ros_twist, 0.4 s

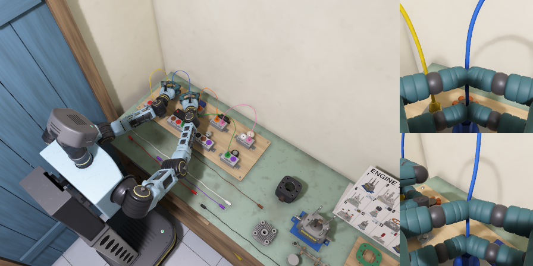R 719 84 106, 69 69 -21, 70 -71 0, 0, tips 19 -3 108, 19 7 109, -19 5 110, -19 -5 110. L 723 205 105, 90 37 -21, 38 -92 0, 0, tips 19 6 109, 19 -6 109, -19 -5 108, -19 7 109. Base. Camera -46 -660 1408, 39 35 -85, 63 -78 -3

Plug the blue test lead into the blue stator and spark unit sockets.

right_twist: {linear: {x: -0.001, y: 0.003, z: 0.003}, angular: {x: 0.00, y: 0.00, z: 0.00}}
right_gripper: {position: 0.000}
right_thumb: {thumb_x: 0.000, thumb_y: 0.000, thumb_z: 0.000}
right_index: {index_x: 0.000, index_y: 0.000, index_z: 0.000}
right_middle: {middle_x: 0.000, middle_y: 0.000, middle_z: 0.000}
right_ring: {ring_x: 0.000, ring_y: 0.000, ring_z: 0.000}
left_twist: {linear: {x: -0.001, y: 0.000, z: 0.002}, angular: {x: 0.00, y: 0.00, z: 0.00}}
left_gripper: {position: 0.000}
left_thumb: {thumb_x: 0.000, thumb_y: -0.005, thumb_z: -0.003}
left_index: {index_x: 0.000, index_y: 0.006, index_z: -0.003}
left_middle: {middle_x: 0.000, middle_y: 0.004, middle_z: -0.004}
left_ring: {ring_x: 0.000, ring_y: -0.009, ring_z: -0.005}
cmd_vel: {linear: {x: 0.000, y: 0.000}, angular: {z: 0.000}}
